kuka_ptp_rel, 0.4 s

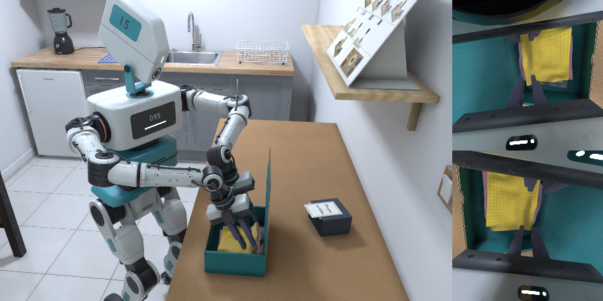R joints 94 21 -101 70 92 -58 -76, 646 -59 881, 33 26 -91, 74 53 42, 20. L joints 98 2 -104 71 77 -85 16, 585 31 889, 35 23 -91, -73 -53 -42, 20. Torso joints 311. Base. Camera 1176 -763 1673, -59 66 -47, 75 66 0

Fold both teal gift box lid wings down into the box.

R: PTP_REL {A1 5.03, A2 1.58, A3 0.50, A4 2.43, A5 4.79, A6 -7.52, A7 -0.32}
R: GRIP(24.8)
L: PTP_REL {A1 3.71, A2 2.39, A3 3.55, A4 4.11, A5 5.35, A6 -2.97, A7 0.06}
SET_torso({t1 1.1})
